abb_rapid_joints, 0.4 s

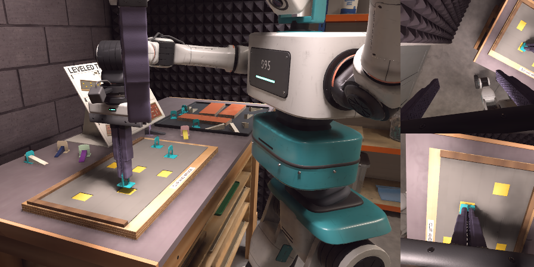R joints 96 11 -90 80 -84 92 15, 482 -6 970, 0 0 -100, 81 -58 0, 3. L joints 140 40 -116 82 125 -104 37, 458 268 1192, 0 0 -100, 0 -100 0, 128. Torso joints 362. Base. Camera 475 686 1277, -23 -92 -31, -97 24 -1
T_ROB_R: MoveAbsJ [95.8,10.7,-90.3,79.9,-84.4,91.7,14.7], vmax, fine, tool0;
T_ROB_R: g_MoveTo 3.0;
T_ROB_L: MoveAbsJ [139.5,40.5,-116.1,81.9,124.6,-103.7,37.2], vmax, fine, tool0;
T_ROB_L: g_MoveTo 128.0;
Set_torso [361.7];
Set_base [0.0,0.0,0.0];

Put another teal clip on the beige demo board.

T_ROB_R: MoveAbsJ [95.1,10.6,-90.7,79.9,-85.0,91.0,14.8], vmax, fine, tool0;
T_ROB_R: g_MoveTo 0.0;
Set_base [-0.2,0.0,0.0];
